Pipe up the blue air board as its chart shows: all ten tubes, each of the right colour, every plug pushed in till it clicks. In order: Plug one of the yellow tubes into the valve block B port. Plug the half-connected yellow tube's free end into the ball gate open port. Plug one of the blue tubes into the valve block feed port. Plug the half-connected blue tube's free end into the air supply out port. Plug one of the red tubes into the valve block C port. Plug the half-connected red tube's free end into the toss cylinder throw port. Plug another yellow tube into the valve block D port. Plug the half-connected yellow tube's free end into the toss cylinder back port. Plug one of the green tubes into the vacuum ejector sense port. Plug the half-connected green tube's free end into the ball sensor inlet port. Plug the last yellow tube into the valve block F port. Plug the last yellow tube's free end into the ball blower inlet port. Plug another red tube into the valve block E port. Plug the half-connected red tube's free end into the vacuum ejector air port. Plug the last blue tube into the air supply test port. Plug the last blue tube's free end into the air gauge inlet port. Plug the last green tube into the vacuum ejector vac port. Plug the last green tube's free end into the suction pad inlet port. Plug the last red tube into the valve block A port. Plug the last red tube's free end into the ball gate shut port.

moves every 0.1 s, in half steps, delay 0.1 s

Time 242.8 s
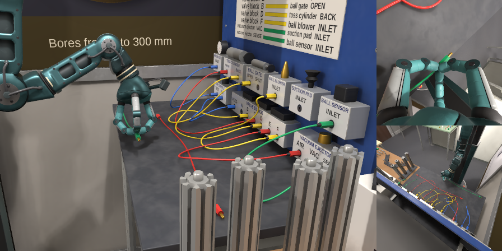C520 R470579456512585448427473438001t500490637i505503634m491505637e394550451

R573466455498468504500t500511492i492495493m514492489
R588468449498466504500i491495492m514492488
R594472448496464504500t500512491i490494491m515491487
R596472448496464502500t500513491
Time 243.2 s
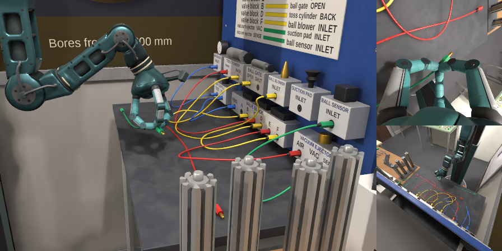C520 R488572446522584451445469423001t500490637i505503634m491505637e408551456

R596470450496464502500i489494491m516491486
R594466452494462501500t500514490i489493490m517490485
R593464454494462501500t500514489i488493489m518490484
R593464458494462501500i487493488
